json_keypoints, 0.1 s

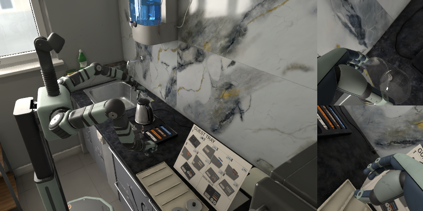R 504 -227 951, 23 8 -97, 91 34 25, 32, tips 13 17 105, 20 62 106, 5 61 105, -8 34 55. L 667 440 959, 1 0 -100, -98 -20 -1, 75, tips 13 7 104, 18 -80 105, 3 -81 106, -11 -78 102. Base. Camera 162 -1299 1928, 30 81 -50, 93 -36 -3
{"right": {"points": [476.5, -236.0, 1067.7, 480.9, -235.3, 945.0, 528.0, -217.8, 957.8], "thumb": [12.7, 17.2, 104.9], "index": [20.2, 61.9, 105.6], "middle": [5.2, 61.5, 105.5], "ring": [-8.5, 33.8, 55.4]}, "left": {"points": [665.9, 439.9, 1079.1, 620.6, 430.8, 958.7, 713.5, 450.1, 959.6], "thumb": [13.3, 6.9, 104.4], "index": [17.7, -79.9, 105.5], "middle": [3.0, -81.3, 105.5], "ring": [-11.0, -78.1, 101.8]}, "base": [0.0, 0.0, 0.000]}

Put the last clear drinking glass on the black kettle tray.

{"right": {"points": [476.5, -236.7, 1067.5, 480.7, -236.0, 944.8, 528.1, -218.4, 957.6], "thumb": [12.8, 17.2, 104.9], "index": [20.0, 62.2, 105.6], "middle": [5.2, 61.2, 105.7], "ring": [-8.6, 33.9, 55.9]}, "left": {"points": [687.9, 409.2, 1117.8, 649.7, 402.2, 997.6, 727.8, 417.0, 998.1], "thumb": [13.2, -11.0, 107.3], "index": [17.0, -67.7, 106.4], "middle": [3.1, -75.2, 105.5], "ring": [-10.5, -75.4, 101.9]}, "base": [-0.1, 0.0, 0.000]}
